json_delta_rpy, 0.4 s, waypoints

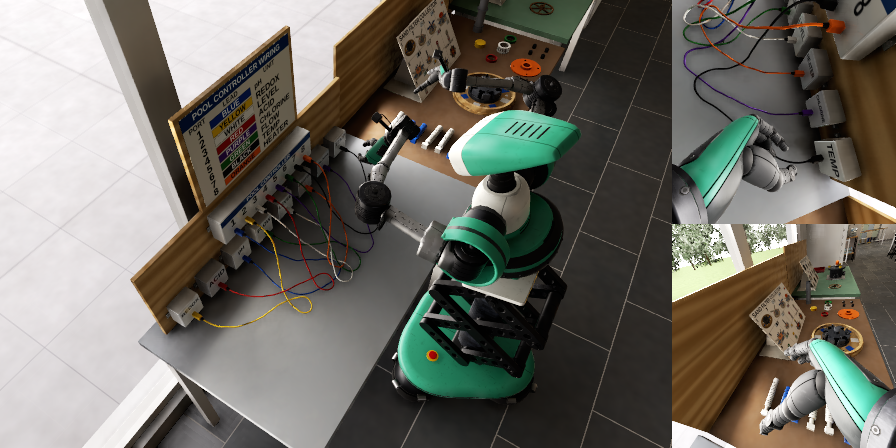R 495 -399 263, 70 1 -71, 1 -100 0, 96, tips 15 -12 123, 21 106 124, 4 106 125, -13 107 122, -28 104 102. L 572 -111 131, 70 -41 -58, -1 -82 57, 13, tips 15 -27 124, 15 -67 126, 6 -43 74, -10 -40 66, -21 -39 60. Base. Camera -15 1013 1353, 32 -52 -79, -85 -53 0

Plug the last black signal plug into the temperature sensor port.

{"right": {"position": {"x": -0.1, "y": 0.1, "z": 0.0}, "thumb": {"thumb_x": -0.1, "thumb_y": 0.1, "thumb_z": 0.0}, "index": {"index_x": 0.0, "index_y": -0.1, "index_z": 0.0}, "middle": {"middle_x": 0.0, "middle_y": -0.1, "middle_z": 0.0}, "ring": {"ring_x": 0.0, "ring_y": -0.1, "ring_z": 0.0}, "little": {"little_x": 0.0, "little_y": -0.1, "little_z": 0.1}}, "left": {"position": {"x": -57.2, "y": 14.5, "z": 39.1}, "rotation": {"roll": 0.2, "pitch": 0.2, "yaw": 0.2}, "thumb": {"thumb_x": 0.0, "thumb_y": -0.1, "thumb_z": 0.0}, "index": {"index_x": -0.1, "index_y": -0.4, "index_z": -0.1}, "middle": {"middle_x": -0.1, "middle_y": -0.2, "middle_z": 0.0}, "ring": {"ring_x": 0.0, "ring_y": 0.1, "ring_z": -0.1}, "little": {"little_x": 0.6, "little_y": 0.5, "little_z": 0.4}}, "base": {"forward": 0.1, "left": -0.1, "turn_left": 0.0}}
